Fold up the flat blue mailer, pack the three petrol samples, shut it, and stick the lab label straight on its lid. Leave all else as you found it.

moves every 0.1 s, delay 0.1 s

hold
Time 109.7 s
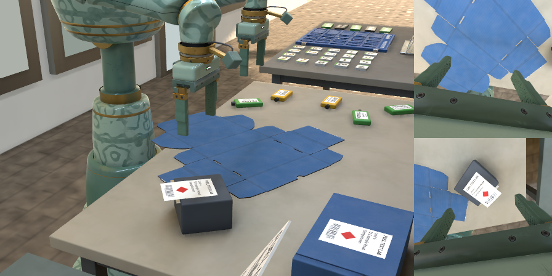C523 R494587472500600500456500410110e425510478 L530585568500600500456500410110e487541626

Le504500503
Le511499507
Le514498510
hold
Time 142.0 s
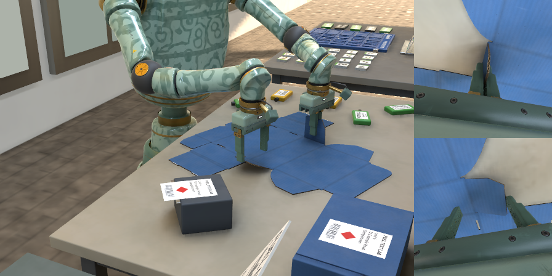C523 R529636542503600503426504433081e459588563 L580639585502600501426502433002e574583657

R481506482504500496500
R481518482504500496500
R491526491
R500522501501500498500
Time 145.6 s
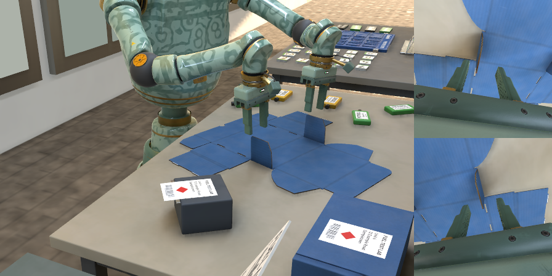C523 R529620546506600505426508433048e457583558 L578620589494600494426491433049e583578664

R456500526499500502506e459504493 L480500548502500499506
R458505527e460506498 L478506545
R460510528501500501506e462507501 L476510543502500500506
R462514529e464508504 L475514542
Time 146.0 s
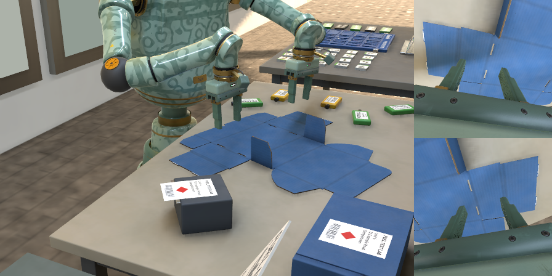C523 R510621557505600503426506433061e438585555 L569620608496600495426494433062e590580680

R464517530501500501506e465510508 L474517540501500501506
R465518530e465510511 L474519539
R466520529501500500507e466510513 L475520537500500501506
R471525524e470513516 L479525531
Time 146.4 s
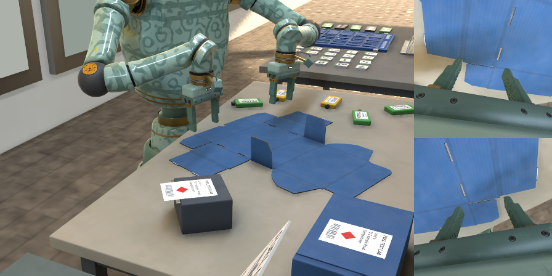C523 R494628570504600503426505433073e422589559 L558628626496600496426494433074e590584693

R479527518e477514518 L484527523
R489518510 L492518512
L498506504
hold
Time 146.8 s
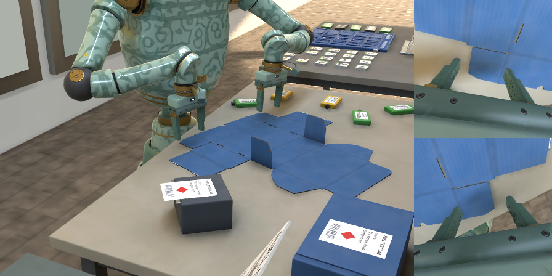C523 R485638578504600504426506433080e412594565 L551638636496600495426494433080e586590703

hold
R501502501 L499501500
R506512504500499500500 L495511499
R510520507 L492520499500499500500
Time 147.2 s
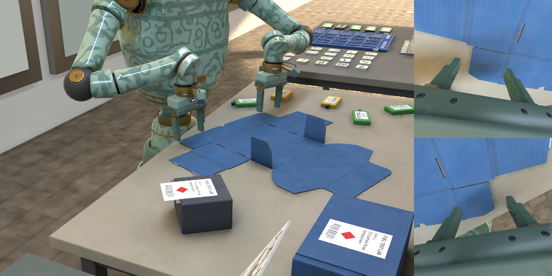C523 R485638578504600504426506433080e412594566 L551638636496600496426494433080e586590703

R507516506500499500500 L494516500
R502507503 L498507500
R500503500 L499503500
R500502500 L499502500
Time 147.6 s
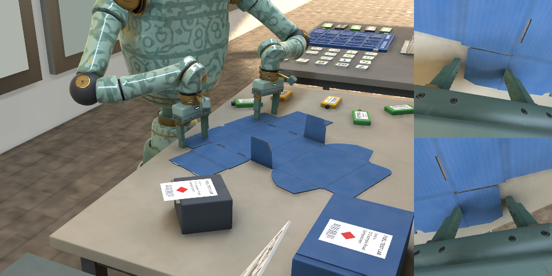C523 R488645580504600504427506432080e415598569 L549644636496600496426494433080e583594703

R500503500 L499503500
hold
hold
R502502502 L498501498
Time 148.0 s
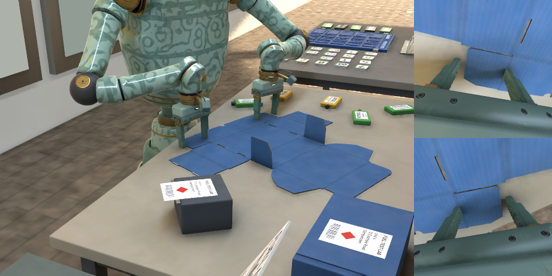C523 R488645580503600503427505432080e415599569 L549644636497600496426495433080e583594702

R504501503 L496500497
R506500506 L493500494
R508500508 L493500493
R506499505 L495498495
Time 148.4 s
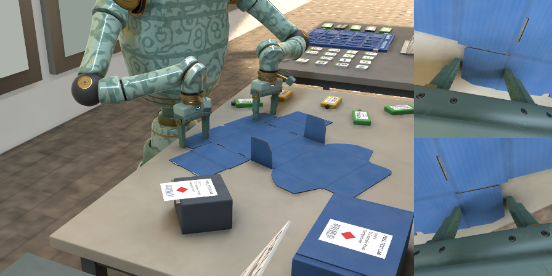C523 R489645581503600503426504432081e416599569 L547644635497600496427495432080e583595701

R504496503 L497496497
R503491504 L496491497
R503486505 L495486497
R505483507 L493483496
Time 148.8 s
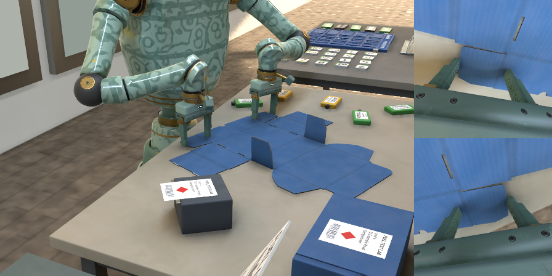C523 R490643582503600503427504432082e418599568 L547643634497600497427495432082e583594699

R507481508 L492481494
R509480510 L490480492
R510483510 L490483492
R504496505 L495496497
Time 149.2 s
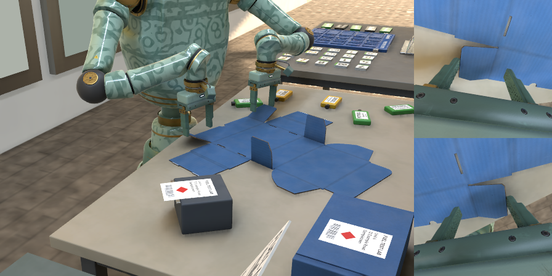C523 R492635583503600503426504432082e422595563 L545635632497600497427496432081e586590694

R498510499e490509510 L501510502
R494516496e486512513 L505516505
R492516494 L507516507
R488513489502500497500 L512513511497500503500
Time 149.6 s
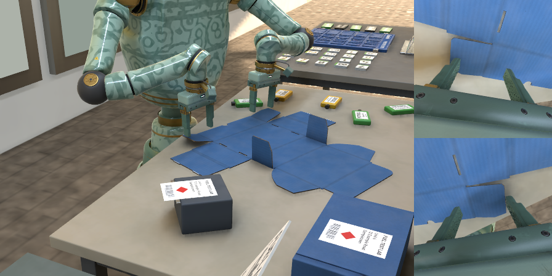C523 R491638584504600504427506432080e420597566 L545637632496600496426494433080e585592696

R485509485504500495500 L515509514495500505500e498500537
R493507494503500495500 L507507508496500503500
R503507504502500497500 L496507498498500502500
R509504508502500498500 L492504492499500502500
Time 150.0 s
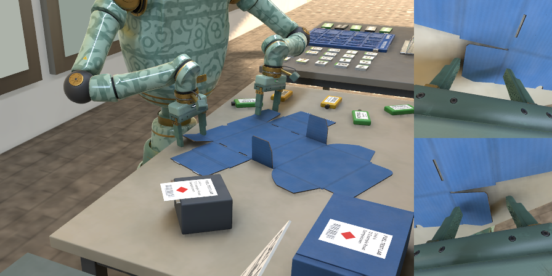C523 R487643579509599508427512432080e411597569 L549642637491599491427487433080e584593707

R510500508502500498500 L491499491498500502500
R507494507504500496500 L492494493495500504500
R504489504507500493496 L496489496493500507496
R505483506509500490500 L494483496491500510500
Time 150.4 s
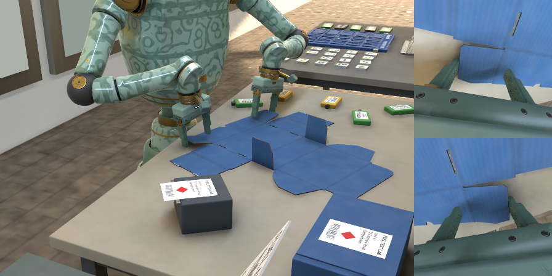C523 R490643582513598512428518433081e412599570 L546642633487598487427482434080e583594706

R507478509510500489486 L490478493490500512487
R510477511509500491500 L488477490492500510500
R513479513506500493488e506503500 L486479487494500506487
R517485515503500496500e515507500 L483484485
